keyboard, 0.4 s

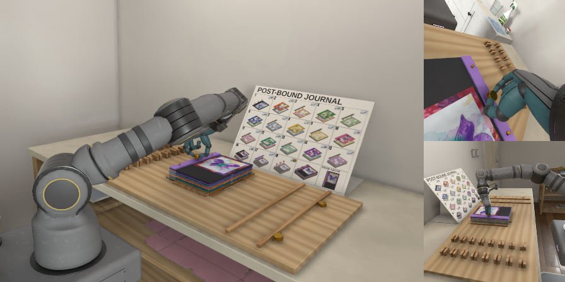R -31 360 1055, 0 100 0, -95 0 32, 8, tips 15 24 91, 15 52 92, 5 38 53. Base. Camera 1254, 1 28 96, 100 -5 0

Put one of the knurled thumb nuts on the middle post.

> f3 e1 x8 thumb 1 1 -1
